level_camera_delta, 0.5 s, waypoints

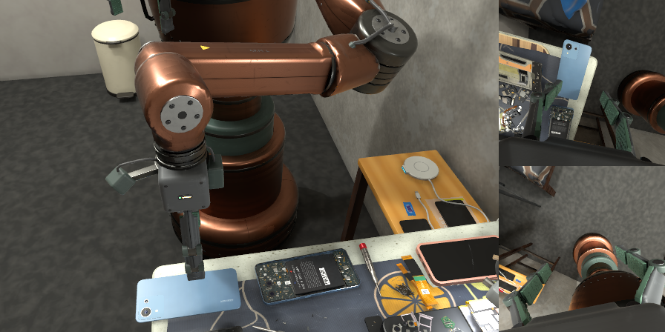R -224 367 838, 0 100 0, -81 0 59, 138. L -86 527 392, 0 100 -2, -15 2 99, 90. Camera 603, 0 68 73, 100 0 0

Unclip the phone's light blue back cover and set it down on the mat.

R500500500500500500500 L505489513501500500500
